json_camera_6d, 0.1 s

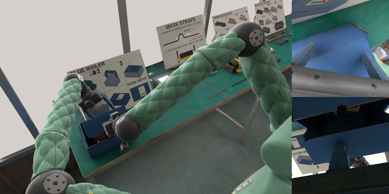R -144 103 843, -42 -1 91, -85 37 -38, 0. L -209 79 978, 53 69 49, 84 -49 -23, 105. Base. Camera 782, -4 -76 -64
{"right": {"position": [-0.144, 0.103, 0.843], "rotation": [0.335, 0.928, 0.162, -0.845, 0.372, -0.383], "gripper": 0.000}, "left": {"position": [-0.209, 0.079, 0.978], "rotation": [-0.083, -0.538, 0.839, 0.841, -0.489, -0.230], "gripper": 0.105}, "base": [0.000, 0.000, 0.000]}

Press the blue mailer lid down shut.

{"right": {"position": [-0.148, 0.109, 0.857], "rotation": [0.337, 0.928, 0.161, -0.845, 0.373, -0.383], "gripper": 0.000}, "left": {"position": [-0.209, 0.080, 0.977], "rotation": [-0.068, -0.537, 0.841, 0.853, -0.469, -0.230], "gripper": 0.104}, "base": [0.000, 0.000, 0.000]}
